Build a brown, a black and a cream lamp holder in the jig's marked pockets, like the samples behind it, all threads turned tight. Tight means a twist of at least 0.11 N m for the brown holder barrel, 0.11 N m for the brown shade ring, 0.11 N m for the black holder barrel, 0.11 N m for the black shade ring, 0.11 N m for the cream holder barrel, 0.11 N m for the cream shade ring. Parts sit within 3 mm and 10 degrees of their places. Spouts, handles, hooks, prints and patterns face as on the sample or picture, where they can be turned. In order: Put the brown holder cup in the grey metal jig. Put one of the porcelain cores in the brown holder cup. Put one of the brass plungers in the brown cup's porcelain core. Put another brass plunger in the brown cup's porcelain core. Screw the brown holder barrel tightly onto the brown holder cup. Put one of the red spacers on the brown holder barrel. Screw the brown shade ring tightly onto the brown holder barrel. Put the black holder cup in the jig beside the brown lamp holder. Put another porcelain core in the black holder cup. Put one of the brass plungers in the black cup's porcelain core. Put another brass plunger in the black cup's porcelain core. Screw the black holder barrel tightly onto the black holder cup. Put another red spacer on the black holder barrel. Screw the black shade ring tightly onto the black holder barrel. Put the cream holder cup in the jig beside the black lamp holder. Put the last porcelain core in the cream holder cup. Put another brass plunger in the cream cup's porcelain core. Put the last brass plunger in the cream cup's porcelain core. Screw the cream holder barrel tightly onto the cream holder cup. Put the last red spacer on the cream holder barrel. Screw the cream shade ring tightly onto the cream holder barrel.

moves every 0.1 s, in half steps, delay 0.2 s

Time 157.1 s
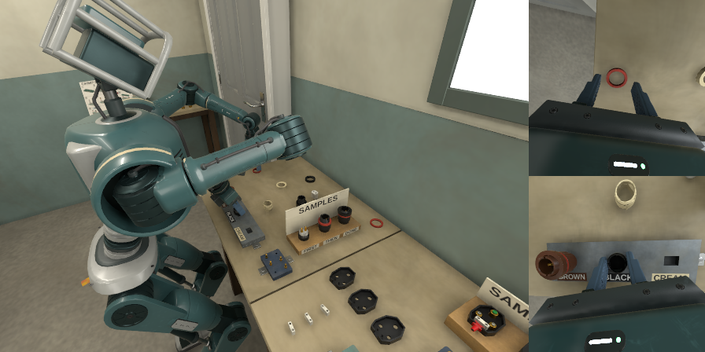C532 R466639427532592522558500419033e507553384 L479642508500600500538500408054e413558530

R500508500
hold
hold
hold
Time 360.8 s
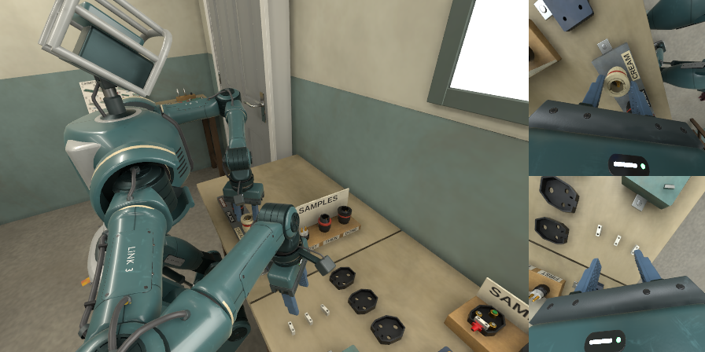C532 R506630338515599493458500409060e459565278 L476631405500600499405501531043e463557478

L500500500500606500500
L500500500500606500500e500496500
L500500500500606500500
L502500501500606500500
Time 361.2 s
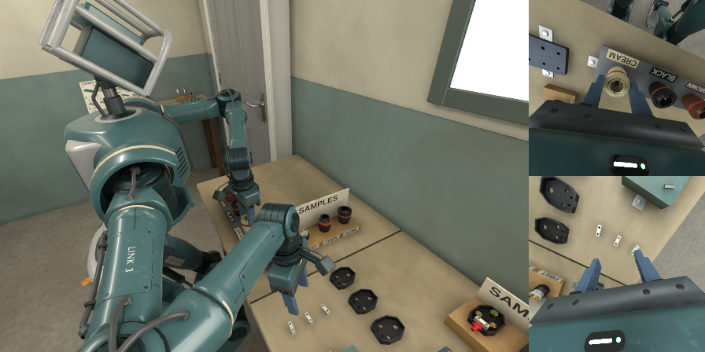C532 R506630338515599493458500409060e459565278 L476631405500600498455502589043e463558478

L502500501500606500500
L502500501499606497500
L500500500499606497500
L500500500501608498500
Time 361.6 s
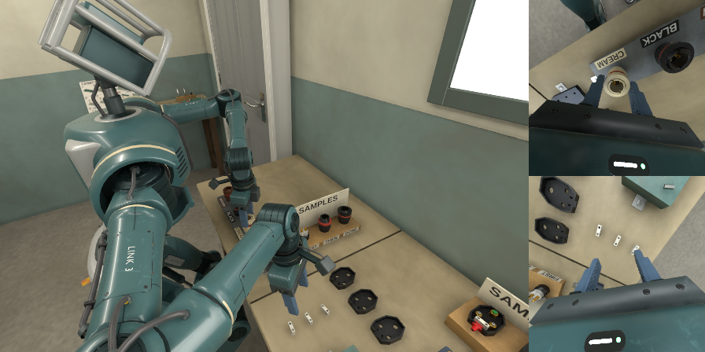C532 R506630338515599493458500409060e459565278 L476631405499600498533502594043e463558478

L502500501500608500500
L502500501500606500500
L502500501501606498500
L502500501501606498500
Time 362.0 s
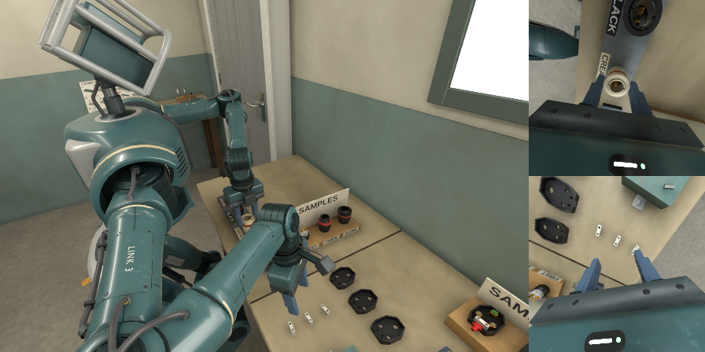C532 R506630338515599493458500409060e459565278 L476631405499600498592502540043e463559478

L502500501501606498500e500494500
L502500501498606499500
L500500500498606499500
L500500500500606500500
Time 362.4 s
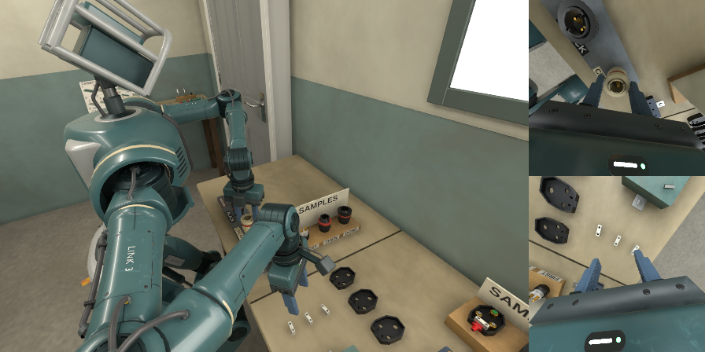C532 R506630338515599493458500409060e459565278 L476631406500600499592500461043e463559478

L501500498501608498500
L501500498498606499500
L500500500498606499500
L500500500500608500500
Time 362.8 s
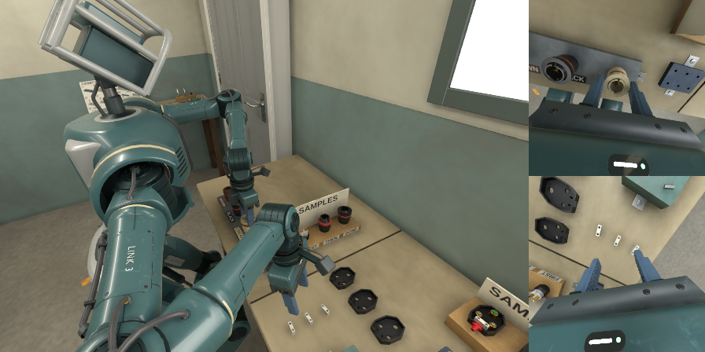C532 R506630338515599493458500409060e459565278 L476631406500600499535499406043e463559478

L500500500500606500500
L500500500500606500500e500496500
L500500500500606500500
L500500500500606500500
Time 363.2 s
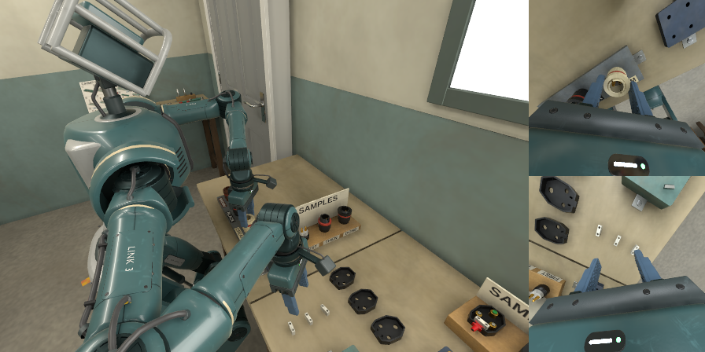C532 R506630338515599493458500409060e459565278 L476632406500600499456499410043e463559478

L500500500500590500500
L500500500500548500500
hold
hold
